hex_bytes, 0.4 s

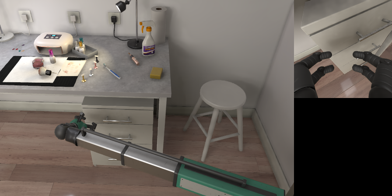R -325 1057 1077, 31 54 78, 87 16 -47, 46, tips 19 -32 132, 18 30 131, -18 30 130, -18 -30 131. Camera 1090, 1 63 78, 100 -1 0

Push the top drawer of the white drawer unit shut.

68F8D459681C7ED7A8A1780080D7EF800800800800800800800800800
